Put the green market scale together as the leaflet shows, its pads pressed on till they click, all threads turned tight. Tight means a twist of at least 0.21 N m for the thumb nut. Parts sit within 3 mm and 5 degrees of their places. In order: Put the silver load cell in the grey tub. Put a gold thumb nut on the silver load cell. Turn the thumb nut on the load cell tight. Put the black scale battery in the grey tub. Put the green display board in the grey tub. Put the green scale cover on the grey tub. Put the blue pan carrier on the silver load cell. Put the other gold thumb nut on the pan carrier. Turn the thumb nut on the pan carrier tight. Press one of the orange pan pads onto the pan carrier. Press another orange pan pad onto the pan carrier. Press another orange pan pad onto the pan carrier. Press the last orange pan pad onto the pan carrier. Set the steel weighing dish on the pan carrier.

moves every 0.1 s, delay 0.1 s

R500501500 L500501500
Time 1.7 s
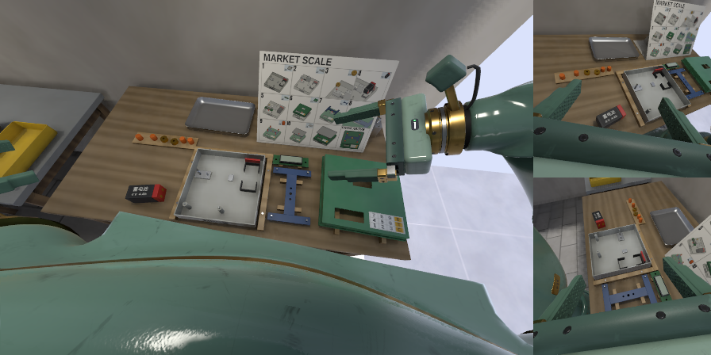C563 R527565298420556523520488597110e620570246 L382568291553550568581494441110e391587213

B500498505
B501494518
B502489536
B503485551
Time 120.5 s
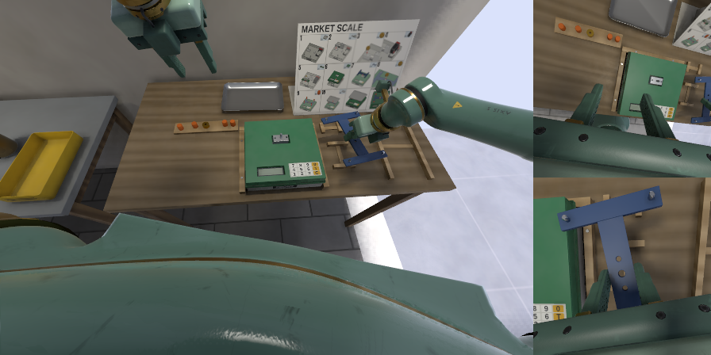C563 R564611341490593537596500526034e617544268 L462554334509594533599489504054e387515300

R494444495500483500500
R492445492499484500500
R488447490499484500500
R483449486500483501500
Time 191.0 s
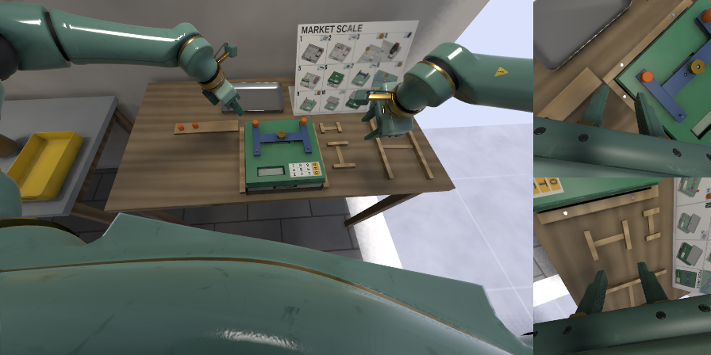C563 R567595336502594534491467594044e617525269 L473603361530593523562500421038e399528311

L442502502500491500500e466498475
L443502502499490500500e470499475
L444504503499490501500
L445510505500490501500
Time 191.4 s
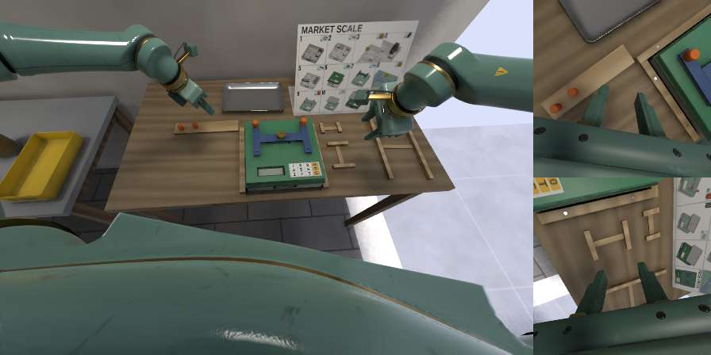C563 R567596336502594534491467594044e617525269 L446603362526593527573500432038e384528300

L447518508500490500500
L455528511500490500500
L466536514500491501500
L482537514500492501500
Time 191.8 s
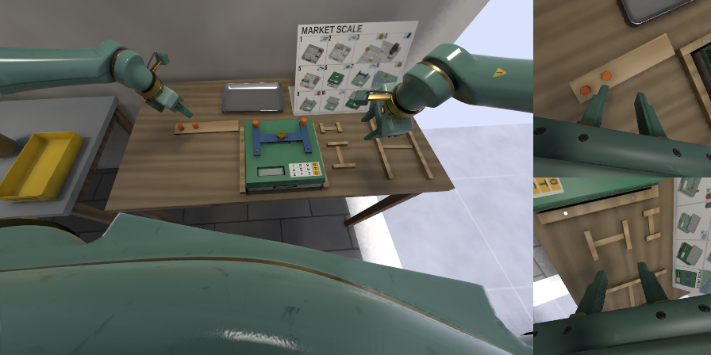C563 R567596336502594534491467594044e617525270 L425613366521593530582500443038e377532293

L494532512500494500500
L501523508501496500500
L502514505501497500500
L502507502
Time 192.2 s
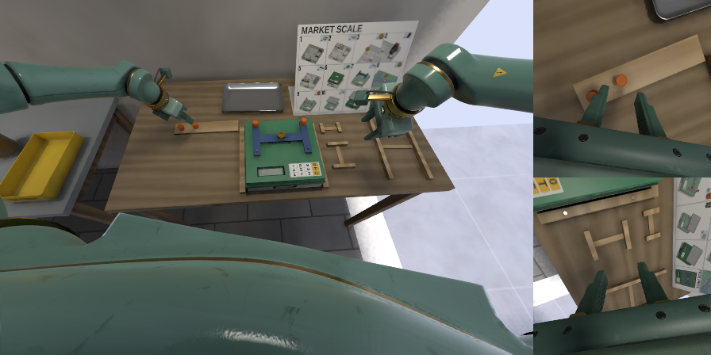C563 R567596336502594534491467594044e617525269 L422624371519593532587500450038e381538297

hold
hold
Le498503500
L501503501
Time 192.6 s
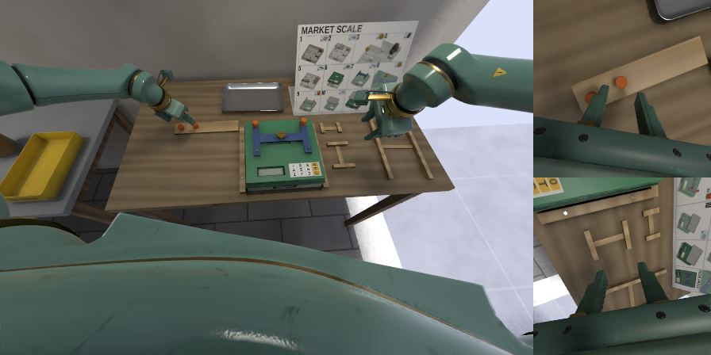C563 R567596336502594534491467594044e617525269 L422625371518593532587500451038e382538297

L501508503
L503513506
L503520507
L504519507
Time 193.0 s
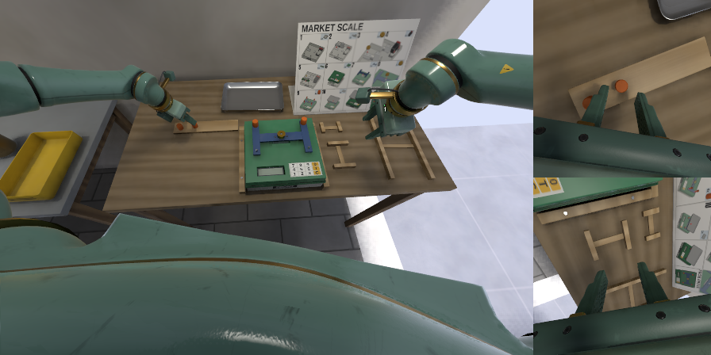C563 R567594335502594534491467594044e617524269 L423627372518593532587500451038e383539298

L503516506
L502511504
L501508502
L501504501
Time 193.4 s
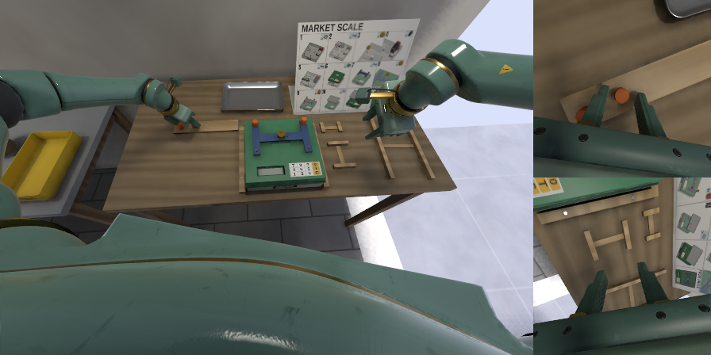C563 R567594335502594534491467594044e617524269 L424634374519593532587500451038e387544301

hold
L500501500
L500501499500500501462
hold
hold
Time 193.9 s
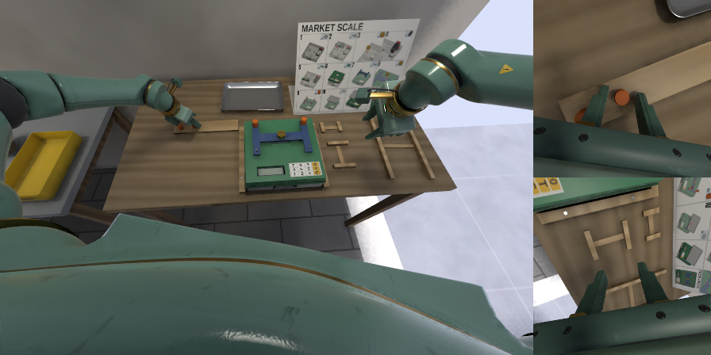C563 R567594335502594534491467594044e617524269 L424635375518593532587500451034e388544302

hold
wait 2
L500496500
L500490500
L504482497500502500500
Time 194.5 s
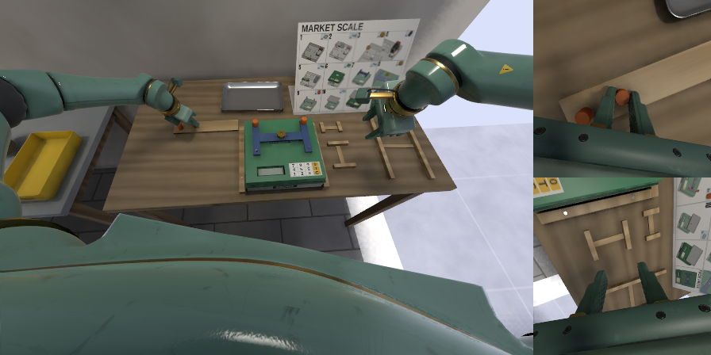C563 R567594335502594534491467594044e617524269 L424634375518593532587501451020e388544302

L510476492500504499500
L521475484500508499500
L533477477500512500500
L540482472500513500500
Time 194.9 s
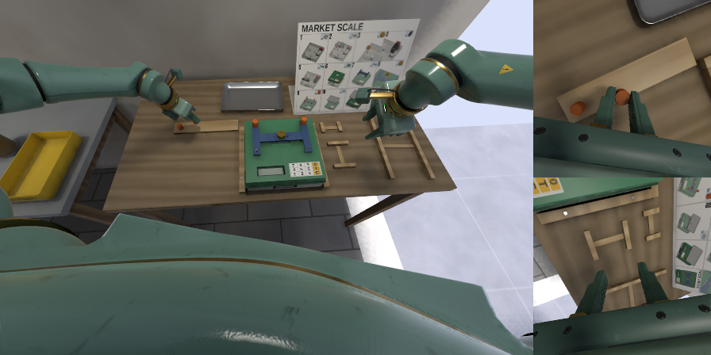C563 R567594335502594534491467594044e617524269 L431624370521593531583500444020e385539300

L544487469499514500500
L545490468499514499500e505492505
L545492468500514499500
L546493468500514500500
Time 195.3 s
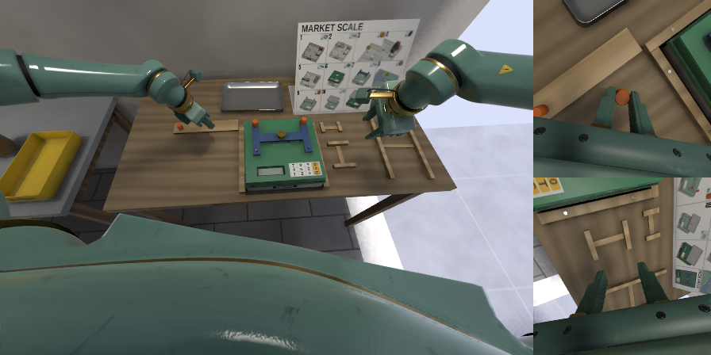C563 R567594335502594534491467594044e617525269 L449618358527593527570500428020e384535300

L546494468499514500500
L546494468499514500500
L545494468500514499500
L544493469500514499500e522495515
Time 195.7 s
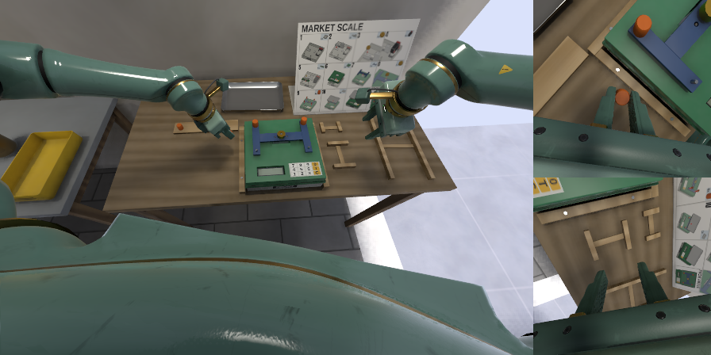C563 R567594335502594534491467594044e617525269 L468615344531593520554500416020e390534305

L542494470500513499500
L536495475500511500500
L528496480499509500500
L519497486499506500500
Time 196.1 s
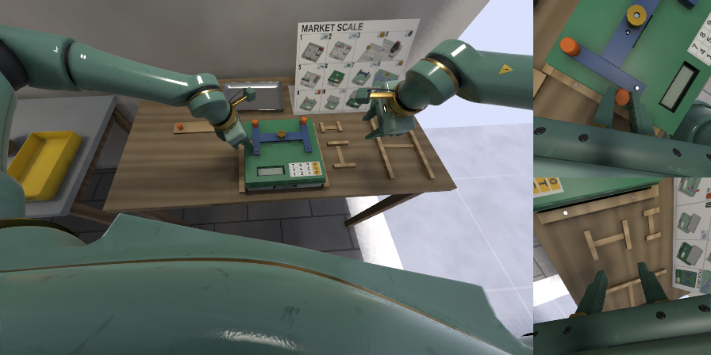C563 R567594335502594534491467594044e617524269 L485612333535593515538500407020e399532311

L512498491500503500500
L506500495500502499500
hold
hold
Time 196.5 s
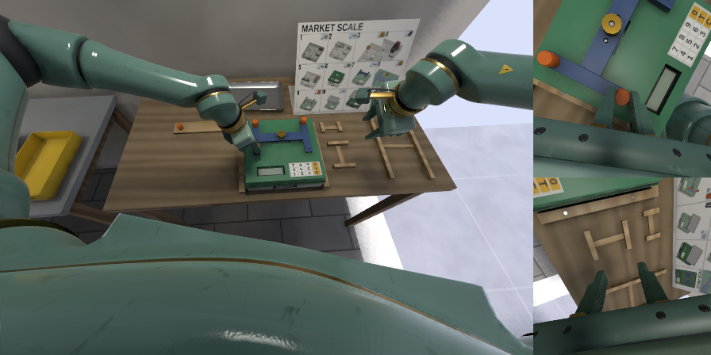C563 R567594335502594534491467594044e617524269 L489611330536592512533499406020e403532313

L499500500
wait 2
L500501500
L499502501
L499503501
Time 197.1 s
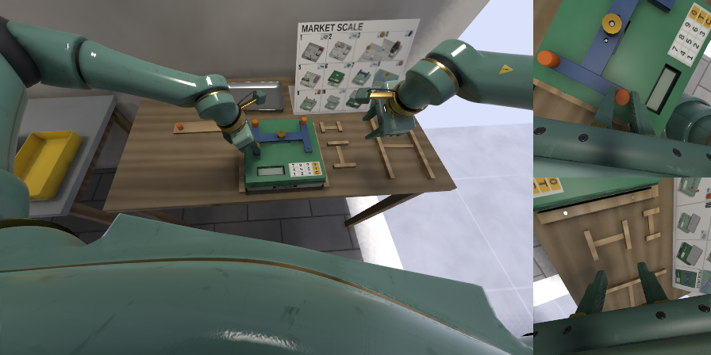C563 R567594335502594534491467594044e617524269 L489611330536592512533499406020e403532313

L499503501
L500503501
L500504500
L500505500
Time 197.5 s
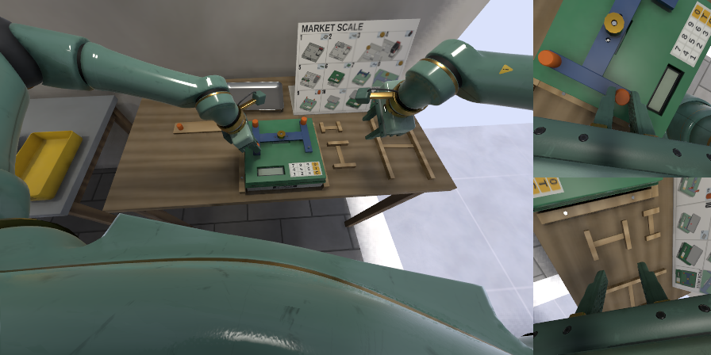C563 R567594335502594534491467594044e617524269 L489612331536592512533499406020e403533313

L499505500
L499505499
L500505499
L500505500
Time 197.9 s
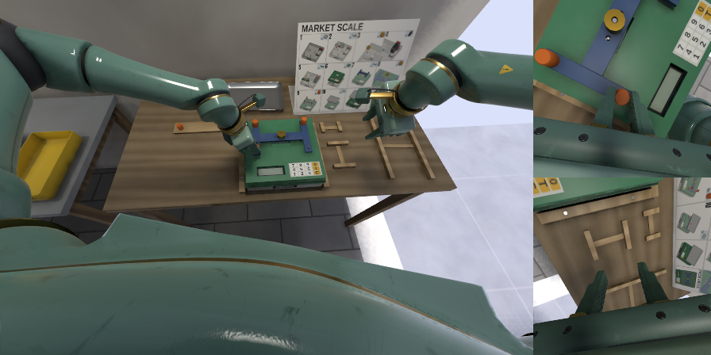C563 R567594335502594534491467594044e617524269 L489614331536592512533499406020e403534313

L500504500
L500505500
L500506500
L499508500
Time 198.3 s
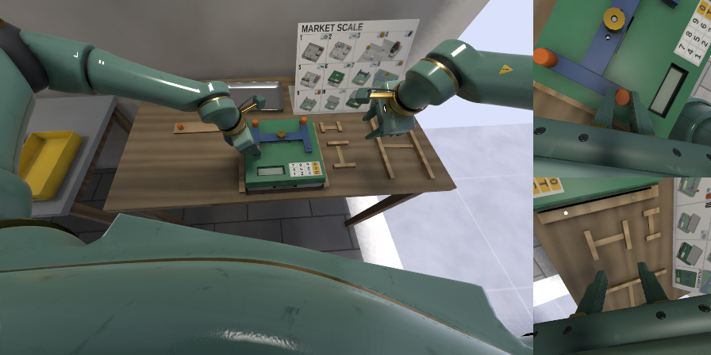C563 R567594335502594534491466594044e617525269 L489615331536592512533500406020e403535313

L499509500
L499510499
L500511499
L500501500500500500500
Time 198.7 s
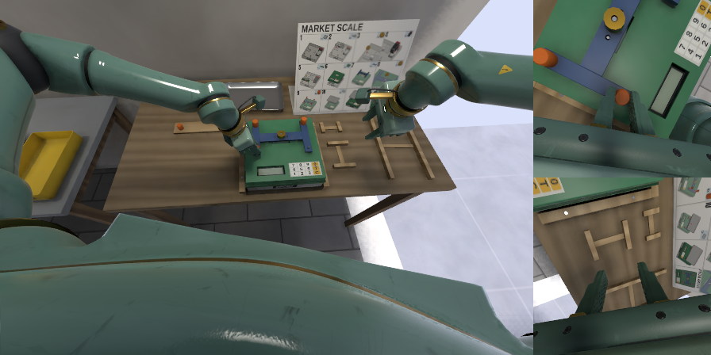C563 R567594335502594534491466594044e617525269 L489615331537592513533500406020e403535313

L499501500500500501500
hold
hold
hold
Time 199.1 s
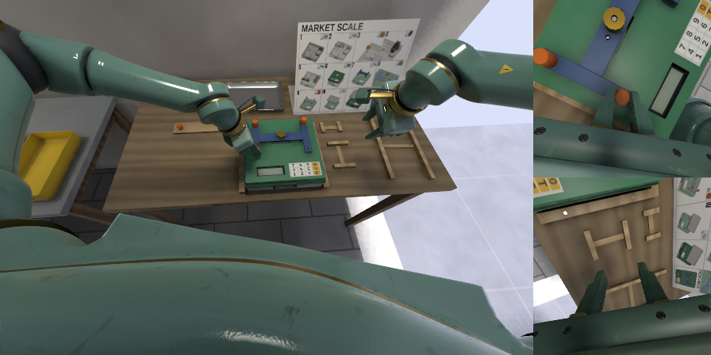C563 R567594335502594534491467594044e617524269 L489615331537592513533500406020e403535313

hold
L499500499500499501500
L499498499
hold
hold
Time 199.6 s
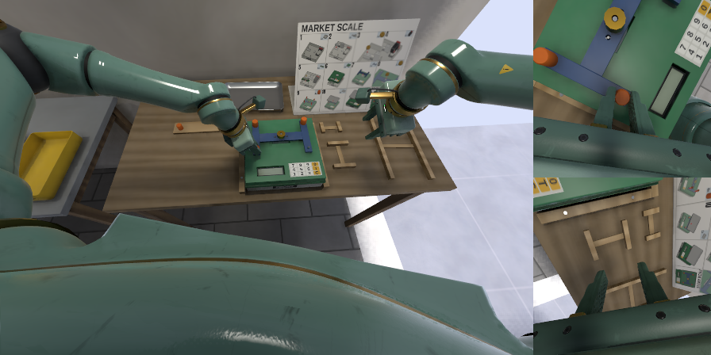C563 R567594335502594534491467594044e617524269 L489615331536592513534500406020e403535313

hold
L500500499500500500500
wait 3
L499500499500500500512
hold
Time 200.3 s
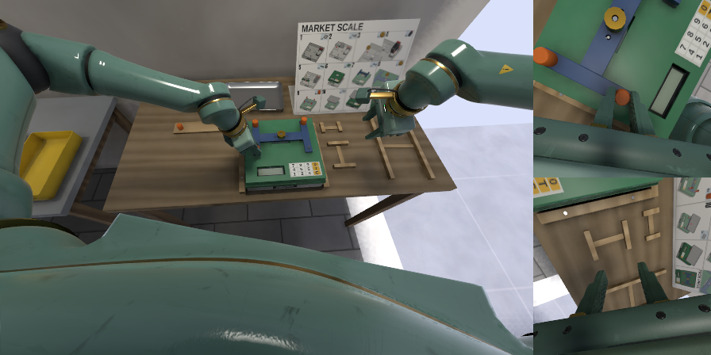C563 R567594335502594534491467594044e617524269 L489615331536592513534500406020e403535313

hold
hold
R500500499 L500499500
R500496498 L498494499
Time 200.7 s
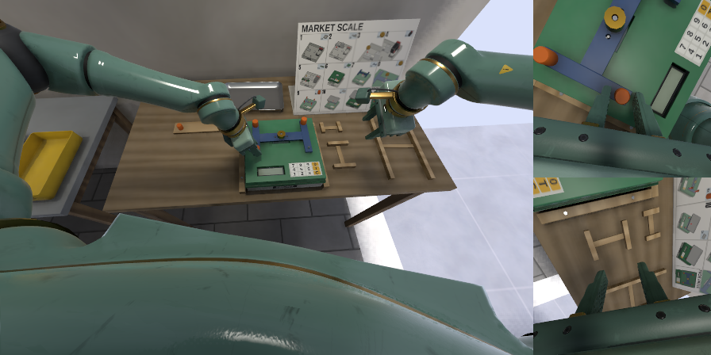C563 R567594335502594534491467594044e617524269 L489615331536592513534500406032e403535313

R499492494 L494489499
R498491486 L487486500500499500500
R497492476 L478486504500495500506
R496496467 L466492511500490500500
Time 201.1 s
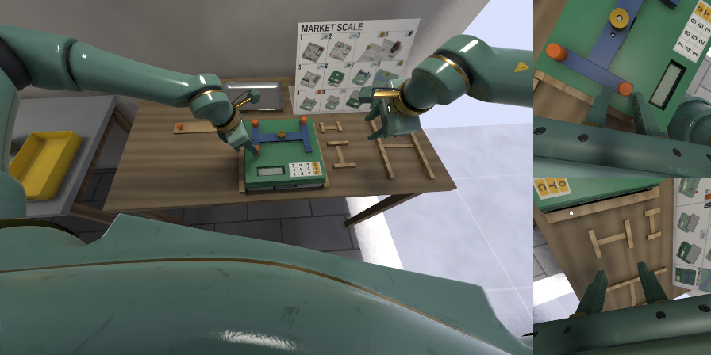C563 R566591331502594534491466594044e618523267 L485610331536592513535500406032e400532311

R496501464 L457498517500486501500
R496506468500500499500 L452502520499484501500
R497509477 L451503522500483500500e473498478
R499510487 L451504522500483500500
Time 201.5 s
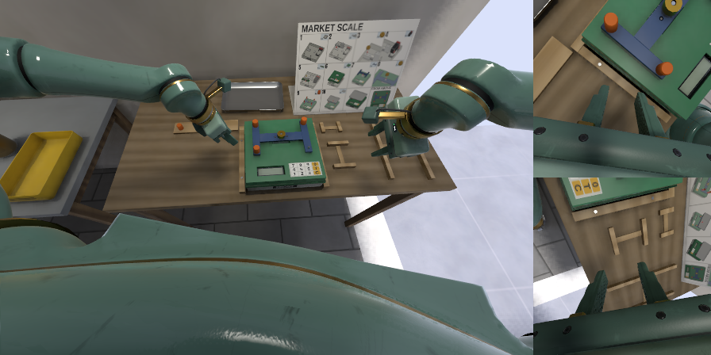C563 R565592318503594535490466593044e622523261 L467609338532593520554500416038e388532303

R500509495 L451504522500483500500
L451505522500483501500
L451505522500483501500
L450505522500483500500
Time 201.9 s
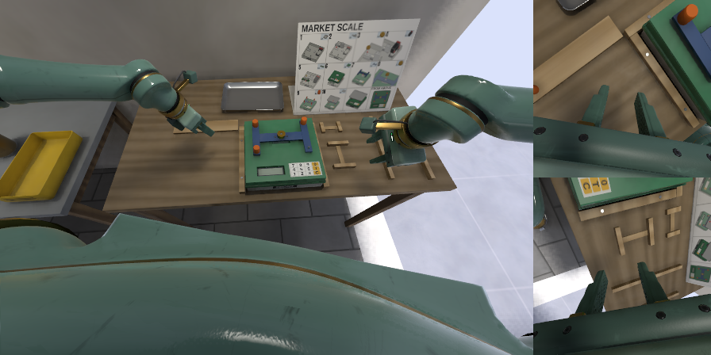C563 R565594315503594534490466594044e623524260 L446611348526593527573500432038e378532294

L450505522500483500500
L451507522500483501500
L453510522500484501500e497500496
L456513523500484500500
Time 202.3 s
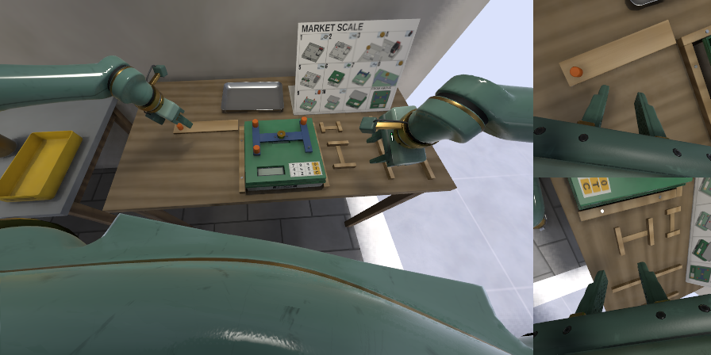C563 R565594316503594534490466594044e623524260 L427613356519593532586500449038e373533287

L462516523501485500500
L472519519500487501500
L483519514500490501500
L493515509501494501500
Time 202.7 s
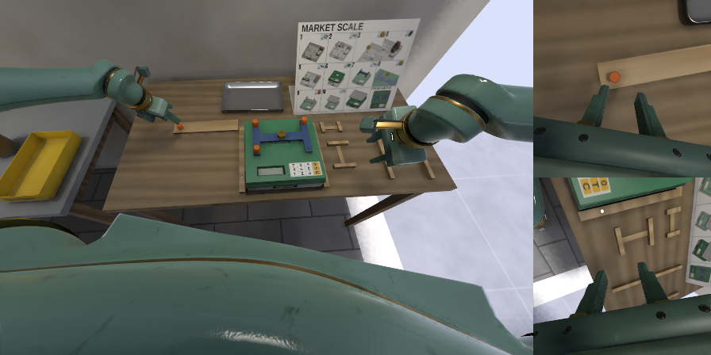C563 R565594315503594534490466594044e623524260 L410620366511593535596500471038e374535289

L499510504501497500500
hold
L500502500500499500500
hold
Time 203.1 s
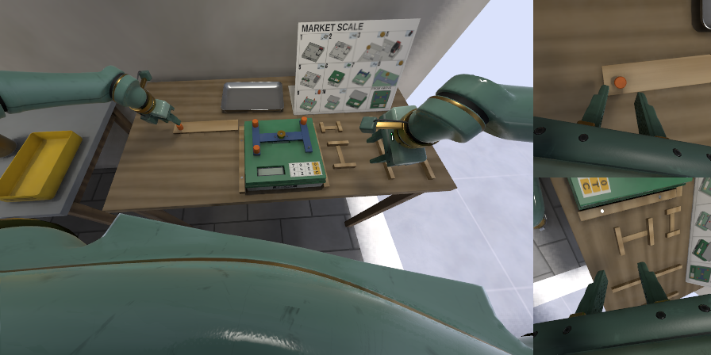C563 R565594315503594534490466594044e623524260 L409623368510593536597500475038e376537291

hold
L500503501
L500507503
L500515506
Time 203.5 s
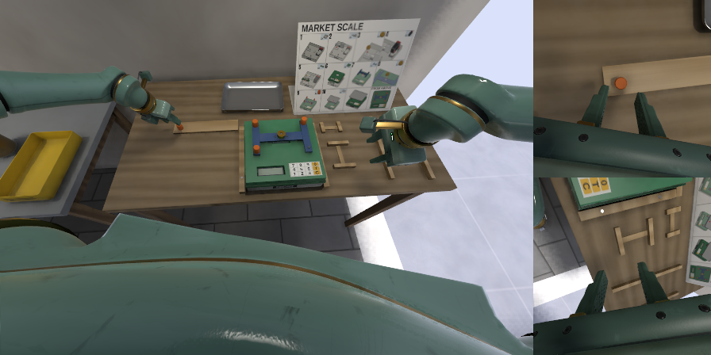C563 R565594316503594534490466594044e623524260 L409624368509593536597500475038e376537291

L500520507
L501519507
L501516506
L501512504
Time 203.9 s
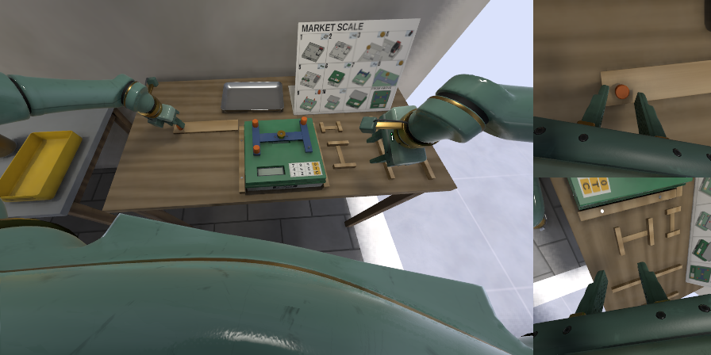C563 R565594315503594534490466594044e623524260 L409631371509593536597500475038e380541295

L501508503
L500504501
hold
hold
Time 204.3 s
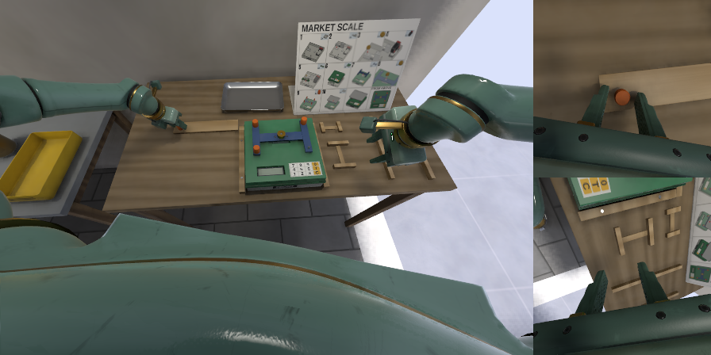C563 R565594315503594534490466594044e623524260 L410635372509593536597500475038e382543297

L500501500501500500462
hold
hold
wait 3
L500496499
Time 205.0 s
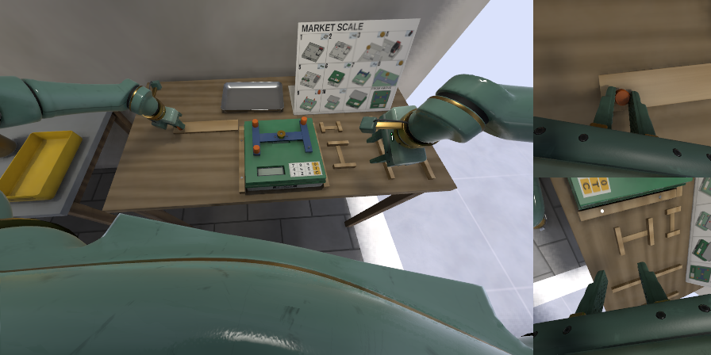C563 R565594315503594534490466594044e623524260 L410635372509593537597500475020e382543296

L500490499
L501481499500502500500
L504474498500504500500
L514467496500508500500
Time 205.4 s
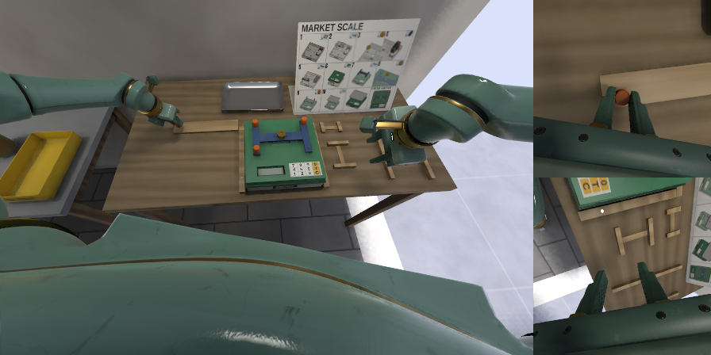C563 R565594315503594534490466594044e623524260 L410629372510593537596500473020e380541295

L524464492499512500500
L535468488499514500500e499483500
L543475485499514500500
L549483484500514500500
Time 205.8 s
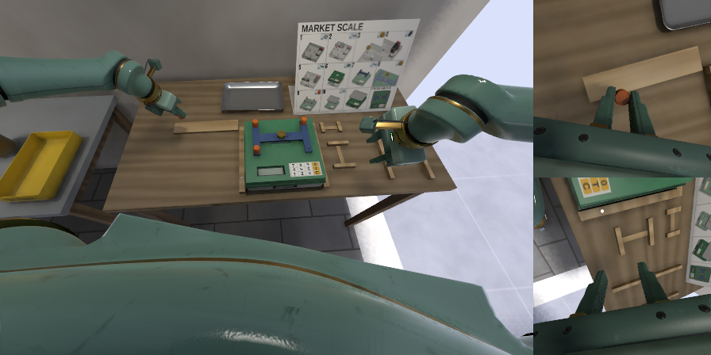C563 R565594316503594534490466594044e623524260 L421615368516593534591500458020e378535293

L551489484500514500500
L551492483500515500500
L551495483499515500500
L552496483499514500500e518495517
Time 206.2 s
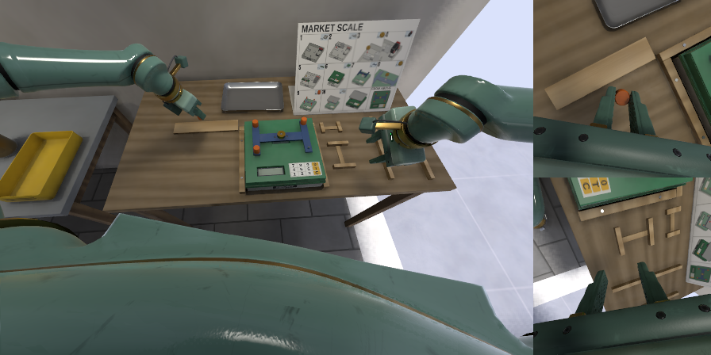C563 R565594316503594534490466594044e623524260 L443610362522593530580501439020e381532297

L552497483500514500500e522495519
L551496483500514500500e524496519
L551496482500514499500e525498518
L551497482500514499500
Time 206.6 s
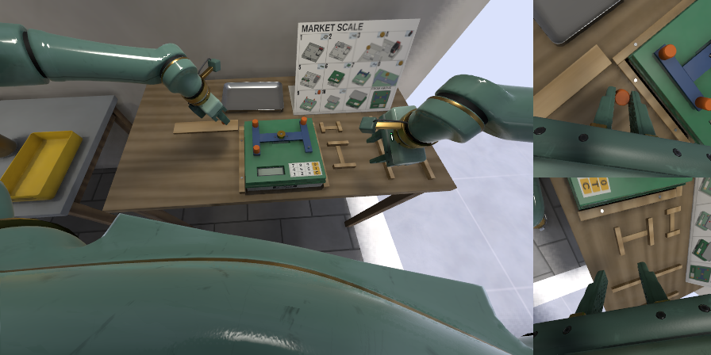C563 R565594316503594534490466594044e623524260 L464608355527593525566501424020e390530305

L551497483500514500500
L551497483500514500500
L551496483500514500500
L550496483500514500500
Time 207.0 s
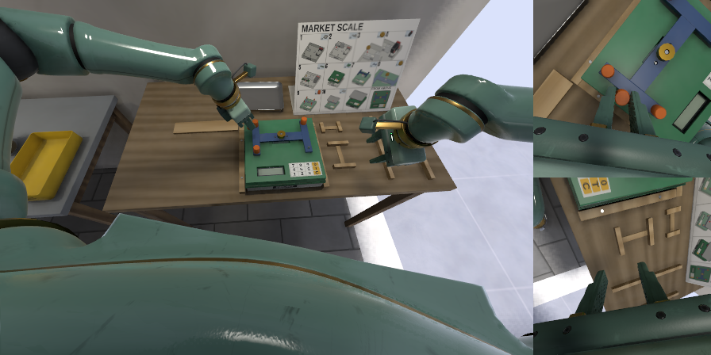C563 R565594316503594534490466594044e623524260 L486607347532593518549500413020e403530313

L550496482500514499500e538498513
L550498483500514499500
L550499483500514500500
L549501483500514500500
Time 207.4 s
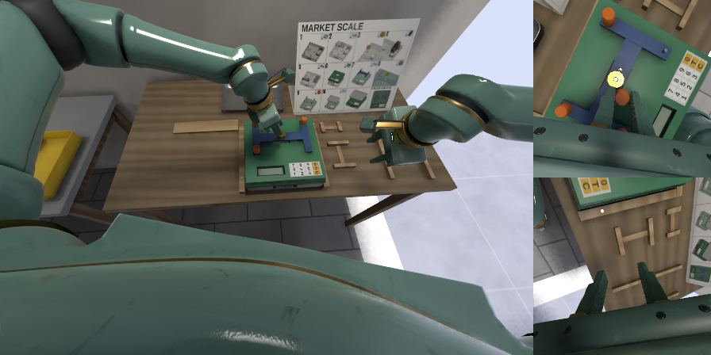C563 R565594315503594534490466594044e623524260 L505605341535593512532500405020e419529318

L546504484500513500500
L538509487500511499500
L528513491501509499500
L516513495501506500500
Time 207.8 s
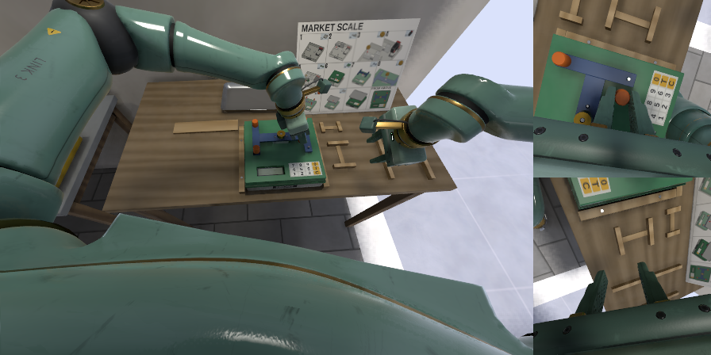C563 R565594315503594534490466594044e623524260 L526608334537593504512500401020e436532321

L506511497500504500500
L501506499
hold
hold
